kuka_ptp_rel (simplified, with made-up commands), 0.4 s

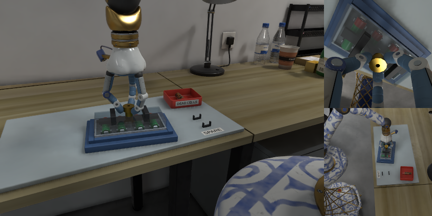R joints -18 39 -22 97 19 47 97, 550 20 90, 1 0 -100, -32 -95 0, 23, tips 0 -19 146, 17 10 146, -18 10 146. Torso joints 522. Base. Camera 92 300 326, 69 -59 -41, -64 -76 1

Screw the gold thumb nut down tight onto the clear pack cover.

PTP_REL {A1 -6.37, A2 1.98, A3 -9.04, A4 0.17, A5 7.83, A6 1.76, A7 38.45}
GRIP(8.7)
